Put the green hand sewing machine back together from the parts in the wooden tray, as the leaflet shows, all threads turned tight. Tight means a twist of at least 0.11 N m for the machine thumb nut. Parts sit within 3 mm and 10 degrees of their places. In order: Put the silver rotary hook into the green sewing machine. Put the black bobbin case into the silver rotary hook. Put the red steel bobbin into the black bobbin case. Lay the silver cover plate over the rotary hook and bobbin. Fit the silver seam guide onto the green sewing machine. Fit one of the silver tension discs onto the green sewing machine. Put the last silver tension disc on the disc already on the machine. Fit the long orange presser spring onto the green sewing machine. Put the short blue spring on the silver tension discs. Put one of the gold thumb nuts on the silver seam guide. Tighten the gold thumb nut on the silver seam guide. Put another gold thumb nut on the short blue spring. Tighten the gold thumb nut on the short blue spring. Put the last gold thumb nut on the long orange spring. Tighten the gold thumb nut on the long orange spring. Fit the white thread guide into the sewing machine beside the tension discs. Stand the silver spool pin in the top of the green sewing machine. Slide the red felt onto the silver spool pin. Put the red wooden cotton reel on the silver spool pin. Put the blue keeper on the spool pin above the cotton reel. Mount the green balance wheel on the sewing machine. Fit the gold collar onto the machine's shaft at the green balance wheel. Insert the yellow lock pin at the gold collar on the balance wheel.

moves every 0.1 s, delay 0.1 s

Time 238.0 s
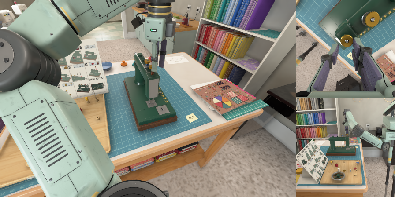C544 R508554352500600500540500592029e442528301 E483543

R485500513
R476500512
R474501508
R484501502
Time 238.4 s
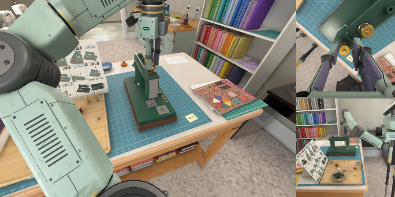C544 R500554356500600500540500592029e440529299 E483543

R502500494
R518499489e505499504
R525500489
R524500490
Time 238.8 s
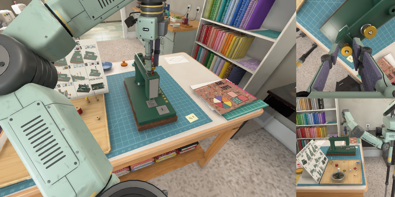C544 R505554353500600501540499592029e441529300 E483543

R513500498
R499500507
R484500512
R477500511
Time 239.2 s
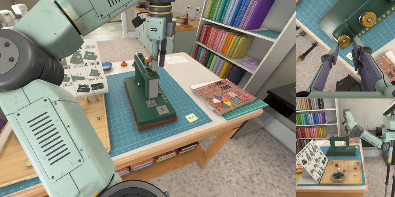C544 R506553354500600500540500591030e442529301 E483543

R485501506
R501501498
R506500496
hold
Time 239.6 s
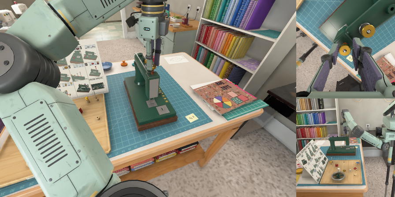C544 R503553354500600500540500592029e441529300 E483543

hold
R500501500
hold
hold
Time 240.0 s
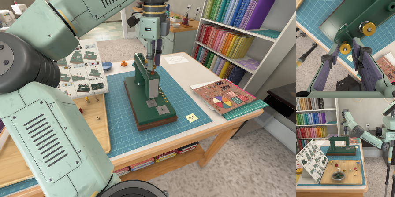C544 R503554354500600500540500592029e441529300 E483543

hold
hold
R500500500500500500485
hold
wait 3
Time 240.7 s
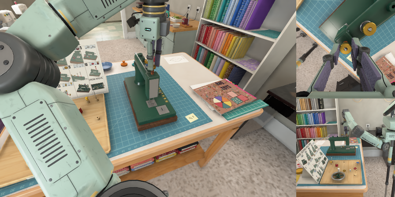C544 R503554354500600500540500592024e441529300 E483543

hold
hold
hold
hold
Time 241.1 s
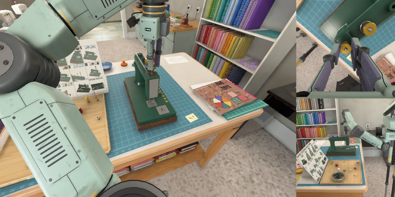C544 R503554354500600500540500592023e441529300 E483543

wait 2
R501500501500504500500
R501500501500522500500
R500500501500542500500
R500500501500552500500
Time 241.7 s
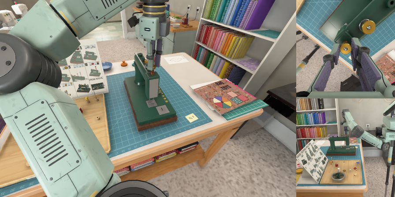C544 R503554354500600500559500581023e441532303 E483543

R500500501500555500500e500509507
R501500500500555500500e500501501
R501500501500551499500e499500499
R500500501500532499500
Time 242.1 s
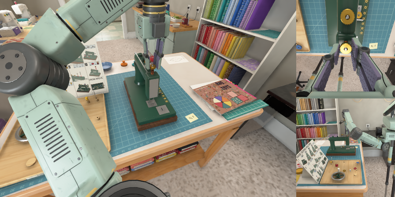C544 R503554354500600500599500514024e441535305 E483543

R500500500500511500500
hold
hold
hold
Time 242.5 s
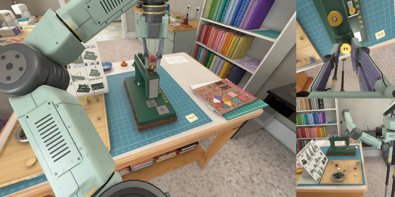C544 R503554354500600500600500496023e441535305 E483543

hold
R500500500500501500510
R500500500500501500509
hold
hold
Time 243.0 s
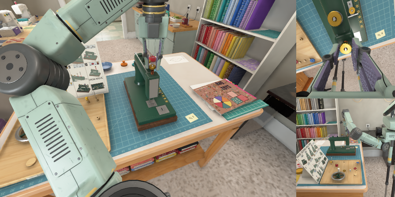C544 R503554354500600500600500495032e441535305 E483543

hold
hold
hold
hold
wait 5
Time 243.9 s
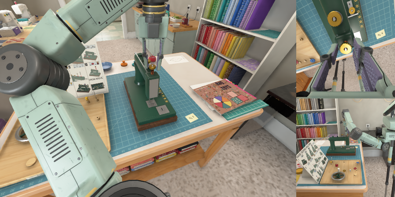C544 R503554354500600500600500495032e441535305 E483543

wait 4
R498490495501502499500
R495482489502504497500e493492487
R489490479504508494500
R482503470505512492500
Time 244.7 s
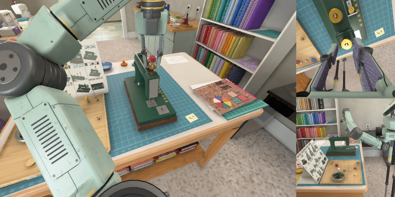C544 R502549351503600502599497490032e436534300 E483543

R474514469504514493500e460523469
R468519470502515496500e462519461
R463521474500514500500e470512459
R459523479498513504500e477506459
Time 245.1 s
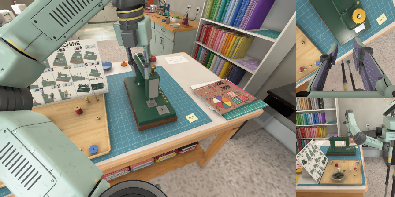C544 R489556338512599506595490469032e419543284 E483543

R457524484496512506500e483502463
R455524487495511507500e488498464
R455524489495511507500e491496464
R456524489496510507500e492500467
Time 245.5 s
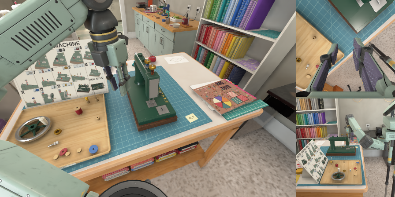C544 R470566331504600500588496453032e413543267 E483543

R457524489498510505500e492504467
R457526488499510503500e492506464
R458526487500510501500e494505460
R459526486501511500500e494511461
